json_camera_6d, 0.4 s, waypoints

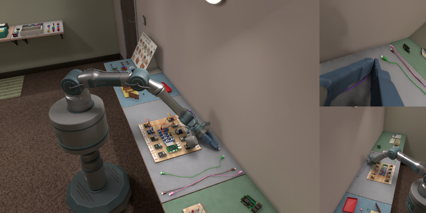R 338 242 1438, 70 69 -20, -53 30 -80, 1. Base. Camera 1063, -3 -81 -58
{"arm": {"position": [0.338, 0.242, 1.438], "rotation": [0.486, -0.661, -0.571, -0.526, 0.300, -0.796], "gripper": 0.001}, "base": [0.000, 0.000, 0.000]}

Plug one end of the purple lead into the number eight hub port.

{"arm": {"position": [0.337, 0.238, 1.434], "rotation": [0.486, -0.661, -0.572, -0.527, 0.301, -0.795], "gripper": 0.007}, "base": [0.000, 0.000, 0.000]}
